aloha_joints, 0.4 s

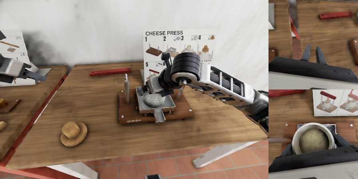R joints 58 42 -55 131 -132 97 56, 435 -125 90, 54 13 -83, 24 -97 0, 110. L joints 84 80 -71 113 -95 68 15, 481 337 156, 55 -19 -82, -32 -95 0, 20. Torso joints 311. Base. Head -6 43. Camera 123 -8 390, 73 -7 -68, -10 -100 0
[1.462, 1.396, -1.236, 1.968, -1.651, 1.191, 0.262, 0.18, 1.008, 0.732, -0.960, 2.280, -2.301, 1.692, 0.985, 1.00, 0.311, 0.000, 0.000, 0.000, -0.098, 0.743]

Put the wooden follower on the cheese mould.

[1.462, 1.396, -1.236, 1.968, -1.651, 1.191, 0.262, 0.18, 1.058, 0.729, -0.913, 2.316, -2.224, 1.759, 1.005, 1.00, 0.311, 0.000, 0.000, 0.000, -0.097, 0.743]
